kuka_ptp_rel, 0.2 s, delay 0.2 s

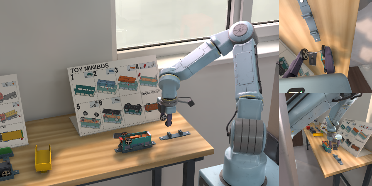R joints -58 -51 -108 127 -82 65 -27, 185 -376 97, 0 0 -100, 0 100 0, 57. Torso joints 502. Camera 876 1131 1016, -32 -85 -43, -94 35 0

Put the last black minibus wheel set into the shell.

PTP_REL {A1 -5.61, A2 -0.86, A3 -0.84, A4 -2.12, A5 -0.25, A6 0.69, A7 3.29}
GRIP(52.2)
